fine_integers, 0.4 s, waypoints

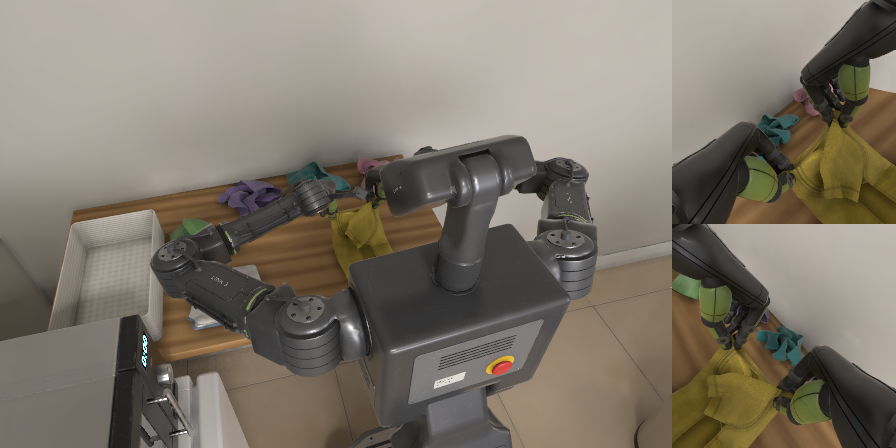R 511 -53 1012, 9 17 -98, 91 39 15, 0, tips 14 39 124, 18 53 126, 4 52 126, -13 47 122, -28 49 109. L 506 55 1013, 12 -17 -98, -95 28 -16, 0, tips 14 -38 124, 19 -52 126, 4 -51 124, -12 -47 122, -28 -49 109. Base. Camera -361 278 1863, 68 -18 -71, -29 -96 -3
51071,-5331,101199,-16933,-26091,-3033,0,1384,3932,12445,1839,5289,12617,357,5219,12599,-1288,4714,12154,-2805,4909,10937,50564,5456,101318,18566,-25083,3278,0,1433,-3796,12440,1891,-5187,12594,437,-5148,12444,-1248,-4663,12182,-2770,-4890,10914,0,0,0

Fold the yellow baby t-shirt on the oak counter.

52591,-4454,101233,-16948,-26098,-3055,0,1729,6058,11597,1929,3769,12007,427,4599,12302,-1289,4715,12157,-2791,4985,10936,52062,6408,101431,18589,-25088,3293,0,1769,-5904,11599,1930,-3820,12101,456,-4767,12250,-1245,-4646,12174,-2778,-4888,10906,-1475,-845,0
